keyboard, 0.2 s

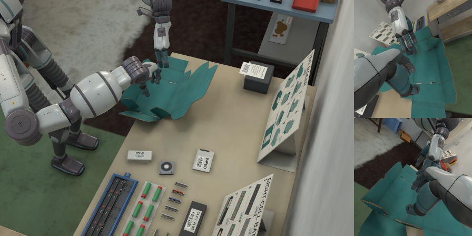R -155 1404 1259, 9 100 0, 36 -3 93, 55, tips 21 20 153, 30 96 155, 6 96 154. L -106 1404 1425, 6 100 -1, -7 2 100, 47, tips 21 -24 153, 30 -92 155, 6 -91 154. Base. Camera 2352, -2 79 61, 100 3 0

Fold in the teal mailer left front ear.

R> d1 f33 w1 k1 l1 L> a5 r3 w27 q10 j2
